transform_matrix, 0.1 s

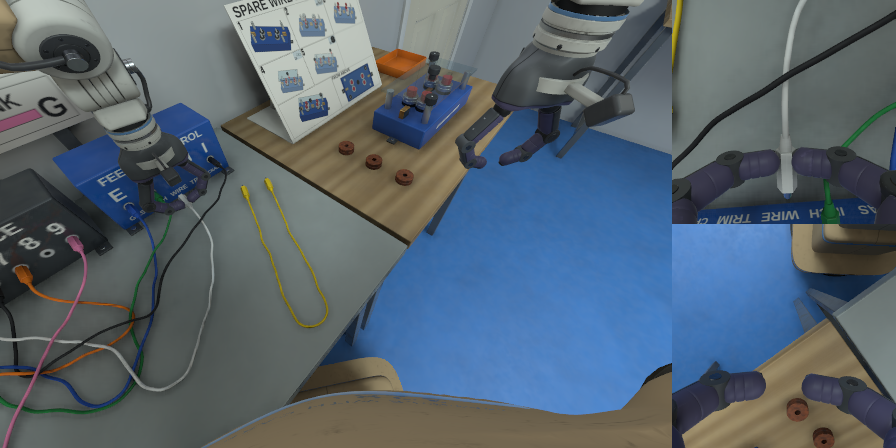R 347 -278 175, 0 0 -100, 0 100 0, 22, tips 0 -20 129, 0 19 130. L 477 207 44, 1 -1 -100, -59 81 -1, 7, tips 0 13 130, 0 -10 130. Base. Camera 109 -14 415, 59 -11 -80, -18 -98 0
right matrix: -1.000 -0.002 0.000 0.347 -0.002 1.000 -0.003 -0.278 0.000 -0.003 -1.000 0.175; gripper: 0.022; thumb: 0.000 -0.020 0.129; index: 0.000 0.019 0.130
left matrix: -0.808 -0.589 0.014 0.477 -0.589 0.808 -0.008 0.207 -0.007 -0.015 -1.000 0.044; gripper: 0.007; thumb: 0.000 0.013 0.130; index: 0.000 -0.010 0.130
base: 0.000 0.000 0.000

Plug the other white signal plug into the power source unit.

right matrix: -1.000 -0.002 0.001 0.346 -0.002 1.000 -0.004 -0.279 -0.001 -0.004 -1.000 0.174; thumb: 0.000 -0.020 0.130; index: 0.000 0.020 0.130
left matrix: -0.845 -0.535 0.013 0.454 -0.535 0.844 -0.024 0.222 0.002 -0.027 -1.000 0.072; gripper: 0.000; thumb: 0.000 0.009 0.128; index: 0.000 -0.003 0.126
